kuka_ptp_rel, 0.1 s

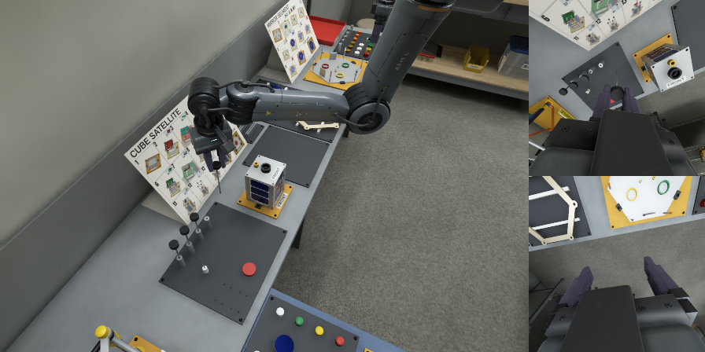R joints -18 102 -44 129 -29 -23 112, 170 -440 278, 0 0 -100, 0 -100 0, 94. L joints 4 2 28 97 1 -102 -70, 407 450 256, 0 0 -100, -66 -75 -1, 23. Torso joints 769. Base. Camera 55 901 862, 27 -59 -76, -91 -42 0

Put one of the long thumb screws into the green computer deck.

L: PTP_REL {A1 -2.05, A2 -1.38, A3 -1.47, A4 4.34, A5 -1.33, A6 -1.89, A7 -1.06}
L: GRIP(0.0)
